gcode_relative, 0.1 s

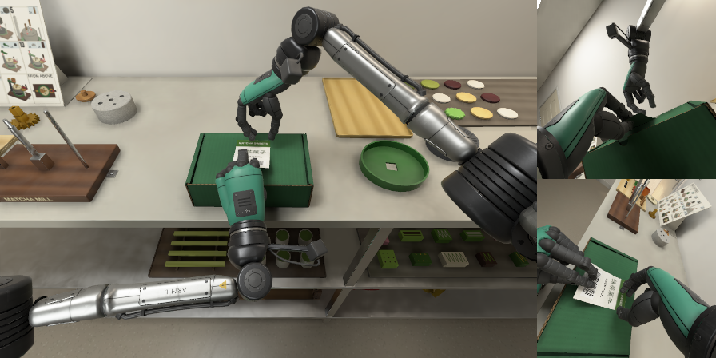R 572 14 960, -6 -9 -99, 26 96 -10, 26, tips 15 27 124, 24 67 126, 7 68 125, -10 40 66, -22 39 59. L 493 35 946, 93 8 -37, -36 -13 -93, 0, tips 15 -41 124, 23 -49 125, 6 -52 126, -10 -43 56, -22 -42 51. Base. Head 0 41. Camera 133 0 1304, 67 0 -74, 0 -100 0

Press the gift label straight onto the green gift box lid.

T1 G91 G1 X0.5 Y0.9 Z-3.6 A0.0 B0.0 C0.0 S25.4
